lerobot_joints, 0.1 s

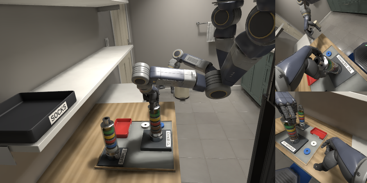R joints 37 0 4 103 43 -94 -38, 375 -267 180, -9 41 -91, 98 21 0, 44, tips 15 7 125, 16 87 126, 6 44 74, -10 40 66, -21 39 60. L joints -58 41 63 83 1 -107 -94, 425 -27 210, 0 0 -100, 13 99 0, 53, tips 14 -14 124, 24 -81 125, 6 -81 125, -10 -41 63, -21 -39 58. Torso joints 755. Base. Camera 346 735 632, 18 -90 -40, -98 -15 -10
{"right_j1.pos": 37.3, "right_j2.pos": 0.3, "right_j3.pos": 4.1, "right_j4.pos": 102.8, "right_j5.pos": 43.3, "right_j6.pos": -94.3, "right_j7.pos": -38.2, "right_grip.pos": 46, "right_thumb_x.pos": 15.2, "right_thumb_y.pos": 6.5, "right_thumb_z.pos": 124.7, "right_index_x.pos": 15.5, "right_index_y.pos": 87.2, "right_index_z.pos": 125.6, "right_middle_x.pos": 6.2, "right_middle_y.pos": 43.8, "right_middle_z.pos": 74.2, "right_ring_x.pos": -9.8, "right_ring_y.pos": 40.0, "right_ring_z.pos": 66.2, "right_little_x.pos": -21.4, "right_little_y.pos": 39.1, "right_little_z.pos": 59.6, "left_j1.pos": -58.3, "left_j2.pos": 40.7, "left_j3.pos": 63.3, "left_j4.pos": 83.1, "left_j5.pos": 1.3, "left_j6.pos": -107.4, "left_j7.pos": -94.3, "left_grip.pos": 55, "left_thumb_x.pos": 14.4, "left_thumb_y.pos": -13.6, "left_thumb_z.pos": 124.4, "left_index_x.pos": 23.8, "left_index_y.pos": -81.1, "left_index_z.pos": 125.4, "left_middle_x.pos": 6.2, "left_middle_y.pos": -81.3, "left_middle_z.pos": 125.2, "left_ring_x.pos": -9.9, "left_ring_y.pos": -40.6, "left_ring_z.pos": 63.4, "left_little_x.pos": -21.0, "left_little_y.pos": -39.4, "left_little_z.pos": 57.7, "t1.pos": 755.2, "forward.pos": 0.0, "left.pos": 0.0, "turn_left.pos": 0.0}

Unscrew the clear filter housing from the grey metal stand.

{"right_j1.pos": 37.3, "right_j2.pos": 0.3, "right_j3.pos": 4.1, "right_j4.pos": 102.6, "right_j5.pos": 43.3, "right_j6.pos": -94.3, "right_j7.pos": -38.3, "right_grip.pos": 46, "right_thumb_x.pos": 15.3, "right_thumb_y.pos": 6.8, "right_thumb_z.pos": 124.6, "right_index_x.pos": 15.6, "right_index_y.pos": 87.4, "right_index_z.pos": 125.6, "right_middle_x.pos": 6.9, "right_middle_y.pos": 43.8, "right_middle_z.pos": 74.4, "right_ring_x.pos": -9.9, "right_ring_y.pos": 39.9, "right_ring_z.pos": 66.2, "right_little_x.pos": -20.9, "right_little_y.pos": 39.1, "right_little_z.pos": 59.0, "left_j1.pos": -70.7, "left_j2.pos": 37.3, "left_j3.pos": 72.6, "left_j4.pos": 93.5, "left_j5.pos": 0.2, "left_j6.pos": -95.6, "left_j7.pos": -75.7, "left_grip.pos": 38, "left_thumb_x.pos": 19.4, "left_thumb_y.pos": -54.6, "left_thumb_z.pos": 112.4, "left_index_x.pos": 21.8, "left_index_y.pos": -58.1, "left_index_z.pos": 121.4, "left_middle_x.pos": 5.2, "left_middle_y.pos": -59.3, "left_middle_z.pos": 119.2, "left_ring_x.pos": -9.9, "left_ring_y.pos": -40.6, "left_ring_z.pos": 60.4, "left_little_x.pos": -20.4, "left_little_y.pos": -39.4, "left_little_z.pos": 55.8, "t1.pos": 756.1, "forward.pos": -0.2, "left.pos": 0.0, "turn_left.pos": 0.0}
